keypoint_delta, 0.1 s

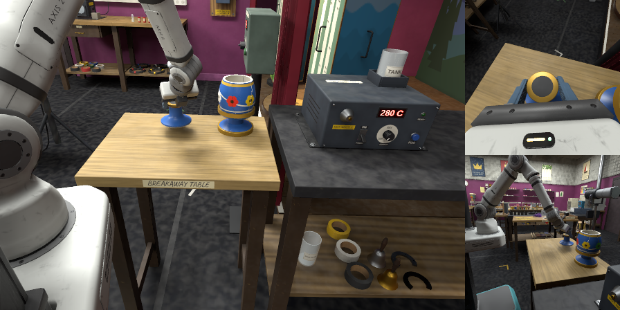R -183 366 927, -29 70 65, 91 1 41, 59. Camera 465, 2 52 86, 100 -4 0

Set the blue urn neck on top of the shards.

R498446498511500508502500498
